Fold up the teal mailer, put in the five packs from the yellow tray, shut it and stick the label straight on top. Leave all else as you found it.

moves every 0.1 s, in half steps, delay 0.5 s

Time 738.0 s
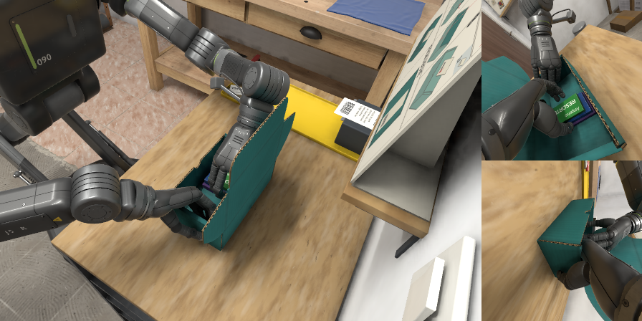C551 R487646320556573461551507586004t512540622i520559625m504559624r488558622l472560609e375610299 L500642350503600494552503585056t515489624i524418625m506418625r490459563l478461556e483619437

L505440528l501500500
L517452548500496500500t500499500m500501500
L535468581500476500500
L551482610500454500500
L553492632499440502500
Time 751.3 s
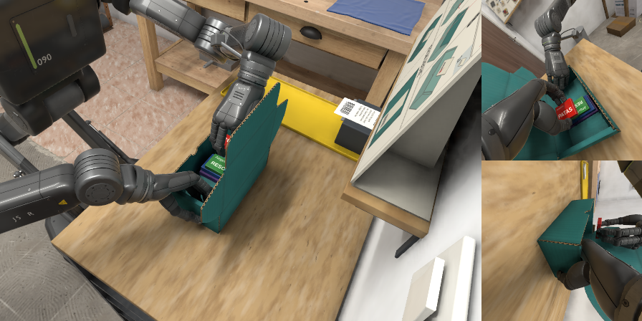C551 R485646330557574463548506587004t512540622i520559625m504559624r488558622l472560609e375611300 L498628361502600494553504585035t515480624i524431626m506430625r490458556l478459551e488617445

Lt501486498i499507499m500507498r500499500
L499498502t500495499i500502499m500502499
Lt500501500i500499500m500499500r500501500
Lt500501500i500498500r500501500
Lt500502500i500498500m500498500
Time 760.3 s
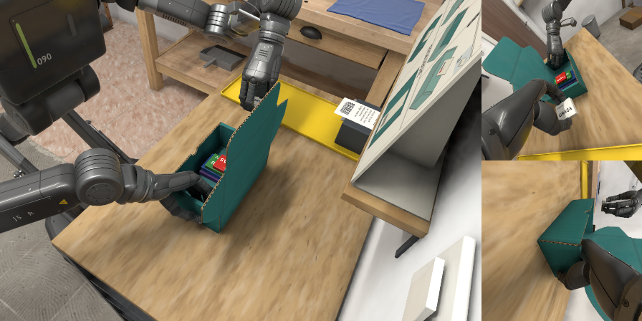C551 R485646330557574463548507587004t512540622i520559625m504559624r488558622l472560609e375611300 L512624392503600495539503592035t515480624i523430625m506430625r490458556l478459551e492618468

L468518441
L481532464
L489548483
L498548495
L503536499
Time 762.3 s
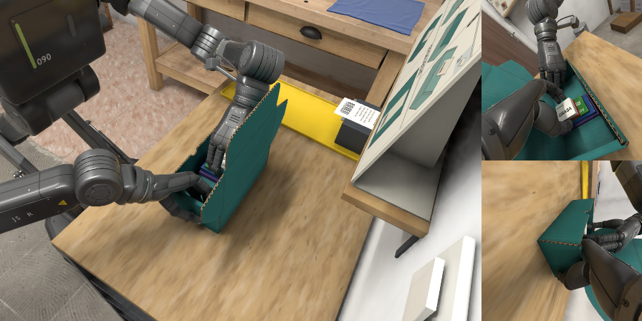C551 R485646329557574463548506587004t512540622i520559625m504559624r488558622l472560609e375611300 L498637359503600494550504586051t515487625i524421626m506421625r491459558l479461553e486621446

L498456508r500500502l500500502
L502442526r500500502
L510440544500496500500t500497500i500503500m500503500
L507422538493474501500t500491500i500508500m500508500
L498406520487450499500t500496500i500505500m500505500
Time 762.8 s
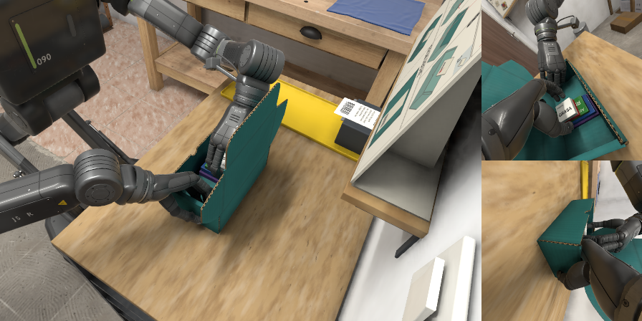C551 R485646329557574463548506587004t512540622i520559625m504559624r488558622l472560609e375611300 L498635359503600494550504586054t515488624i524419626m506419625r490459564l479461558e486620446

L489396508484438500500t500494500l501500499
L489396503484434500500t500499500i500502500m500502500l501500500
L491396500484434500500t500496500i500506500m500505500
L494398494482434499500t500496500
L498398483482434499500t500495500m500504500
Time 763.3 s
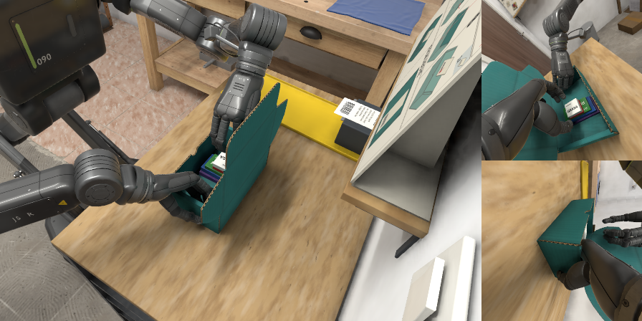C551 R485646329557574463548506587004t512540622i520559625m504559624r488558622l472560609e375611300 L499618365504599490535508593042t515482625i524425626m506425625r490459566l478461560e490616451

L504402472484434500500t500493499i500503499m500503499l500500499
L512408458484434500500t500498500i500501500m500501500l500501500e497418452
L521420450482432499500e497402464
L537458441483432498500i500499500l500500501e489418462
L550492438483438498500e480456453
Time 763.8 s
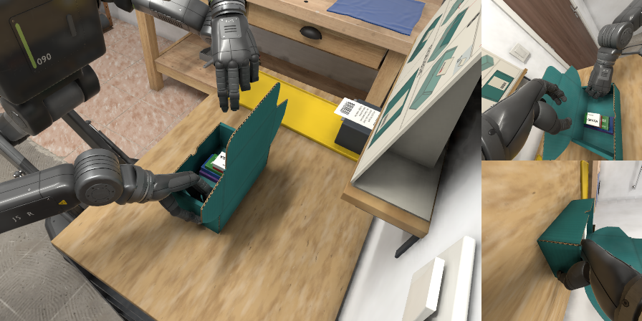C551 R485646329557574463548506587004t512540622i520559625m504559624r488558622l472560609e375611300 L498594364512597481484521597034t515478625i524430626m506429625r490459566l479461560e492609451

L538508457489460499500
L516506484
L504500502498496499500
hold
hold
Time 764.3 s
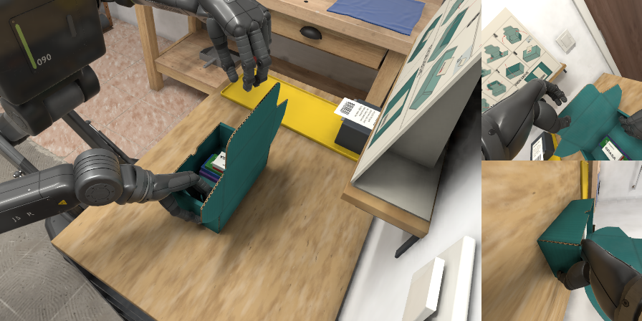C551 R485646329557574463548506587004t512540622i520559625m504559624r488558622l472560609e375611299 L504577351525594478434533568029t515475625i524431625m506430625r490460566l479461560e491589441

R499498502e503492499 L499502502
R501500503e502488501 Le498498504
Re500486504 Le496494507
Re497484510 L500498504e495490509
Re498480512 Le494488511
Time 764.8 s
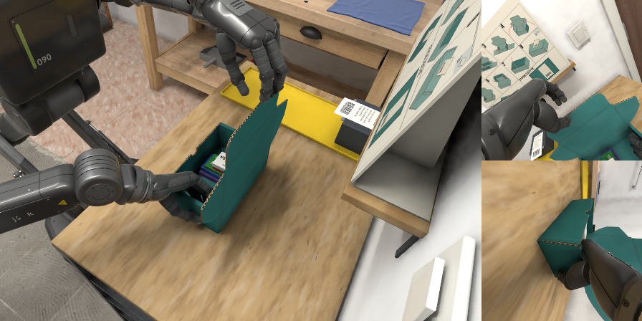C551 R485646329557574463548506587004t512540622i520559625m504559624r488558622l472560609e375611300 L508578347528594478427535558030t515475625i524431625m506430625r490459566l479461560e488587436

Re498476512 Le493484512
Re498474512 Le493484512
Re498474512 Le491484511
Re498474512 L499498502e491482511
R499498502e499474513 Le491484511
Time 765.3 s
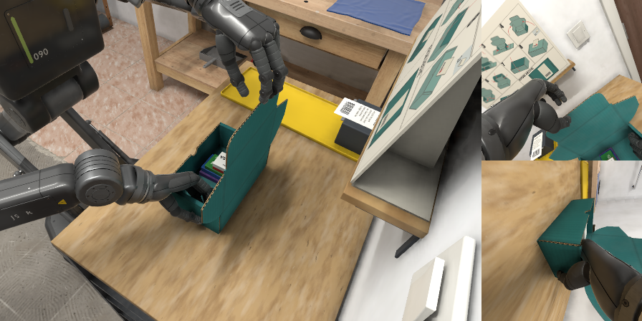C551 R485646329557574463548506587004t512540622i520559625m504559624r488558622l472560609e375607301 L508578347528594478427535558030t515475625i524431625m506430625r490459566l479461560e487585438

Re499478511 L498498504e492486510
Re500484509 L500496504e496488507
R498496504 Le498492504
hold
R499496502
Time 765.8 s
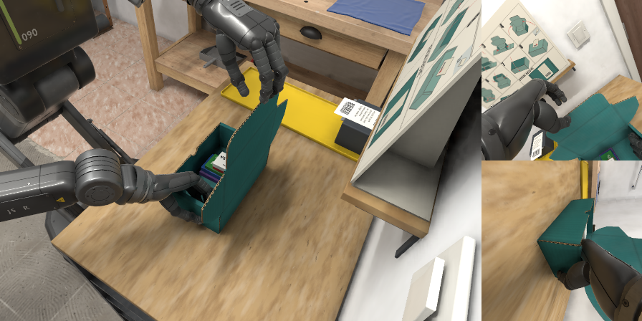C551 R485646329557574463548506587004t511540622i520559625m504559624r488558622l472560609e374600304 L508578347528594478427535558030t515475625i524431625m506430625r490459566l479461560e486580441

hold
hold
L501518503t500494500i500504500m500505500
L501538503
L503546504m500505500
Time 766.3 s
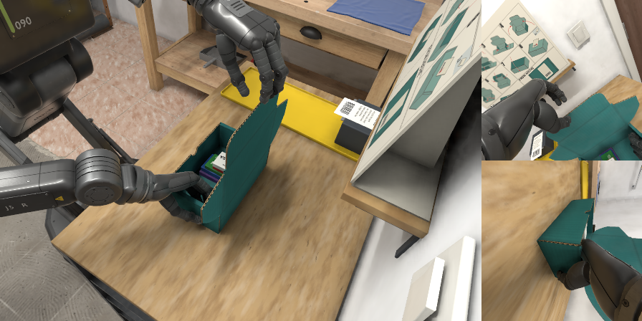C551 R485646329557574463548506587004t511540622i520559625m504559624r488558622l472560609e374598305 L508578347528594478427535558030t515475625i524431625m506430625r490459566l479461560e485579442

L501534503t500495500i500504500m500505500
L499518502t500495500i500504500m500505500
Lt500495500i500504500m500505500
Lt500495500i500504500m500505500
Lt500495500i500504500m500505500
Lt500495500i500504500m500505500
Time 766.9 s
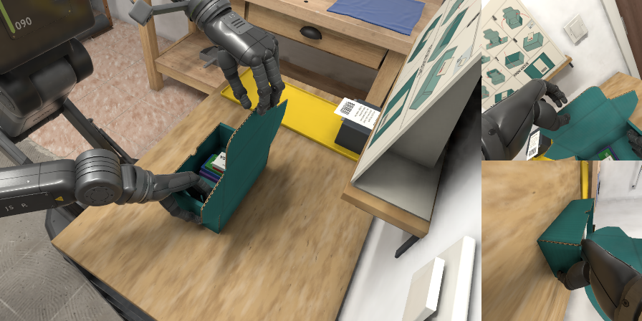C551 R485646329557574463548506587004t511540622i520559625m504559624r488558622l472560609e374598305 L509586347528594478427535558018t515469625i524435625m506436625r490459566l479461560e485584444

Lt500495500i500505500m500505500
Lt500495500i500505500m500505500
Lt500498499i500501500m500501499
Lt500491497i499502499m499503498r500500499l500500499
Lt501485494i498505497m499506496r500500497l501500497
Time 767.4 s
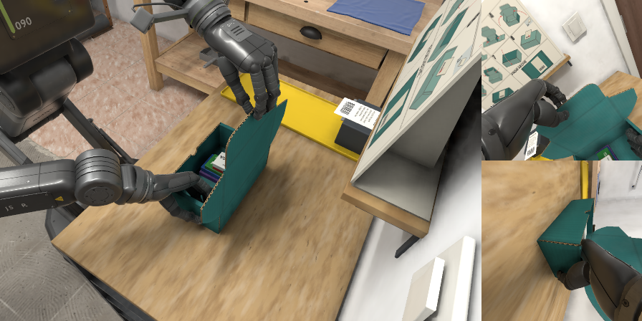C551 R485646329557574463548506587004t511540622i520559625m504559624r488558622l472560609e374598305 L508587347528594478427535558004t515462625i524441625m506444625r490459566l479461560e485584444

Lt502481493i498508497m499508496
L494500506497500496500m500509496r500500497
L467506523487500482500r500500497l501500497
L439516540475500466500
L436528542467500457500t501484493r500500497
L452540533463500455500t501485494i498509497m498510495r500500497l500500498e491572557
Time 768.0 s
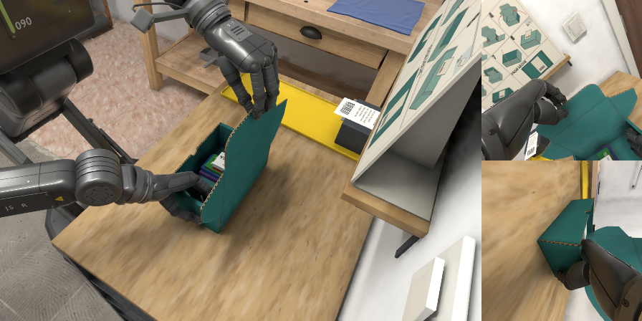C551 R485646329557574463548506587004t511540622i520559625m504559624r488558622l472560609e374598305 L508587347528594478427535558000t515459624i524443625m506446625r490459564l479461558e485585444

L470552522466500458500e485570551
L481562514468500462500t501487495i498510496r500499497l500500498e479570543
L492572507476500469500t501487494i499510496m499511495l500499498e476568535
Rt501520491i499488495 L498578504483500477500t501492497i499509497m499509496l500499499e477558526
R501498503t502523489i499486494m500493496r501497499 L502562501493500487500t500498499i499503499m500504498r500500501l500500501
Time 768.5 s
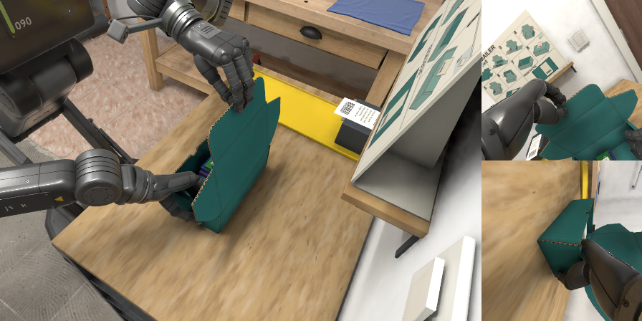C551 R485646329557574463548506587004t512540622i520559625m504559624r488558622l472560609e374598305 L499589353549579462438562549000t516457624i524443626m507445626r490460560l479461555e485597455

Rt502522490i500487495m500494497 L500532504t500499500i499498501m500500499
Rt502520491i500489496 L499522506t500498499i500497501m501500500r500501501
Rt501519492r500498500 L497524505i500499500m500502500
Ri500489496 L500524504t500498499i500500499m500502500
L498524504t500499498i499499499
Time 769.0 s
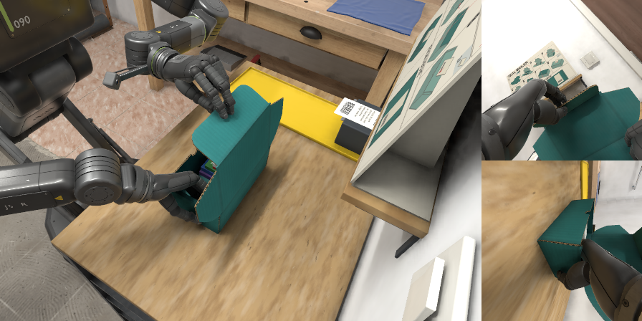C551 R485646329557574463548506587004t511540622i520559624m504559624r488558622l472560609e374598305 L495601355568550446460586531000t516457624i524442626m506441627r490459557l479460552e481611463

L498522504t500508499i499494499m499499498r500500502l500500502
L498522504t500505499i499499499m499505497r500500503
L501520503t500512500i500496499m499502496r500500504
L500518504t500513501i500493500m500498496r500500504l500500502
Lt500513501i501492500m500494496r500499503
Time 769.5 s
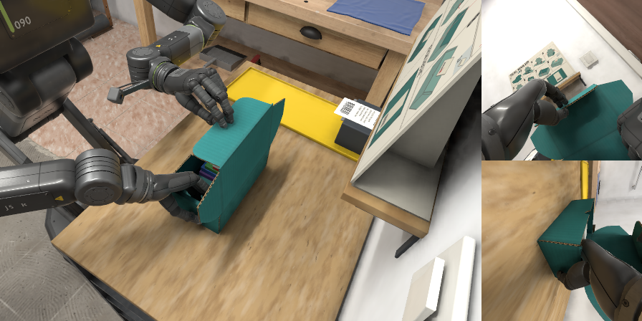C551 R485646329557574463548506587004t511539622i520559624m504559623r488558623l472560609e374598305 L494605356568549446462587531008t515459624i524437626m507435628r490460558l478460553e480613464

Li501496500r500500502
L503504504r500500502l501500502
hold
Lm499502500
Li499502500m499503501l500500502
